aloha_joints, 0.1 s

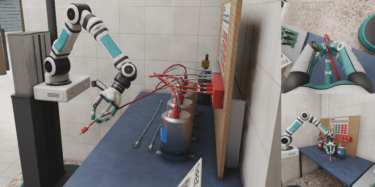R joints 25 31 102 -47 69 -49, 437 -362 185, -44 -54 -72, 45 56 -70, 15, tips 0 -15 147, 14 -4 147, 9 12 147, -9 12 147, -14 -5 147. Torso joints 605. Base. Camera 867 -1380 635, -21 93 -29, 97 23 0
[0.435, 0.541, 1.786, -0.814, 1.196, -0.863, 0.09, 0.000, -0.015, 0.147, 0.014, -0.004, 0.147, 0.009, 0.012, 0.147, -0.009, 0.012, 0.147, -0.014, -0.005, 0.147, 0.605, 0.000, 0.000, 0.000]

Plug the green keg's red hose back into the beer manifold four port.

[0.435, 0.541, 1.788, -0.816, 1.195, -0.860, 0.09, 0.000, -0.015, 0.147, 0.015, -0.004, 0.147, 0.009, 0.012, 0.146, -0.009, 0.012, 0.146, -0.014, -0.005, 0.147, 0.605, 0.000, 0.000, 0.000]
